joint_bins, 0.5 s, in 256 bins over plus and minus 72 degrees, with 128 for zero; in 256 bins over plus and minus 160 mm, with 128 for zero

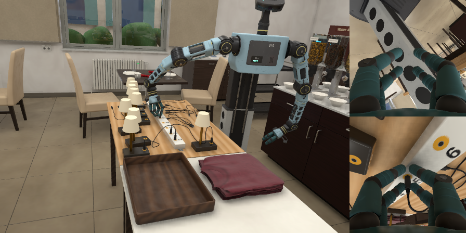R joints -10 76 -124 52 68 68 -92, -67 -594 854, 26 26 -93, -66 75 3, 4, tips 18 -10 131, 19 10 131, -19 11 131, -19 -11 131. L joints -5 33 -98 33 7 51 -146, -27 224 667, -10 -77 -63, 66 -53 53, 17, tips 19 17 131, 19 -17 131, -19 -16 131, -19 17 131. Torso joints 861. Base. Camera 1550 -752 1465, -92 16 -36, 14 99 7

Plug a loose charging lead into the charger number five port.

129 131 128 132 127 127 127 9 128 128 128 128 128 128 128 127 127 128 129 128 128 127 128 126 128 129 128 40 128 128 128 128 128 128 128 128 128 128 128 128 128 128 128 128
